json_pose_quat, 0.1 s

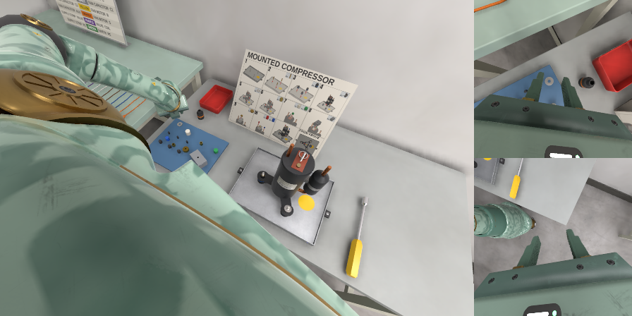R 340 -498 315, 20 26 -95, 77 -64 -1, 52. L 323 631 88, 22 48 -85, 90 -43 0, 36. Base. Head 44 59. Camera 93 47 665, 37 36 -86, 69 -72 0
{"right": {"position": [0.340, -0.498, 0.315], "rotation": [0.075, -0.894, -0.417, -0.145], "gripper": 0.052}, "left": {"position": [0.323, 0.631, 0.088], "rotation": [0.147, -0.812, -0.515, -0.231], "gripper": 0.036}, "base": [0.000, 0.000, 0.000], "head": [0.768, 1.030]}

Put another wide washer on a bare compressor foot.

{"right": {"position": [0.340, -0.499, 0.314]}, "left": {"position": [0.322, 0.635, 0.075], "rotation": [0.146, -0.812, -0.515, -0.233]}, "head": [0.766, 1.029]}
